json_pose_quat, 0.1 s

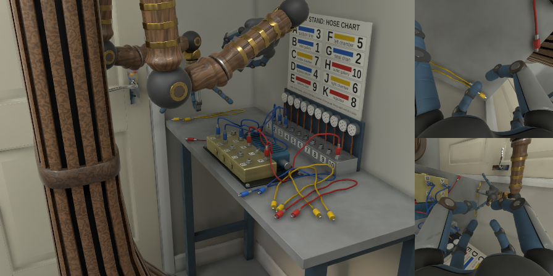R 432 53 1196, -20 81 -56, 59 55 59, 52, tips 0 -36 179, 36 0 179, 0 36 179, -36 0 179. L 416 395 913, 3 -6 -100, -20 -98 6, 18, tips 0 18 163, 146 0 158, 0 -19 163, -144 0 160. Camera -202 -1204 1485, 35 86 -38, 92 -39 -3
{"right": {"position": [0.432, 0.053, 1.196], "rotation": [0.231, -0.234, -0.851, -0.410], "gripper": 0.052, "thumb": [0.000, -0.036, 0.179], "index": [0.036, 0.000, 0.179], "middle": [0.000, 0.036, 0.179], "ring": [-0.036, 0.000, 0.179]}, "left": {"position": [0.416, 0.395, 0.913], "rotation": [0.030, 0.994, -0.100, 0.017], "gripper": 0.018, "thumb": [0.000, 0.018, 0.163], "index": [0.146, 0.000, 0.158], "middle": [0.000, -0.019, 0.163], "ring": [-0.144, 0.000, 0.160]}}

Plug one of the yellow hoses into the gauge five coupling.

{"left": {"position": [0.435, 0.396, 0.915], "rotation": [0.027, 0.984, -0.174, 0.035], "thumb": [0.000, 0.019, 0.163], "middle": [0.001, -0.019, 0.162], "ring": [-0.147, 0.000, 0.157]}}
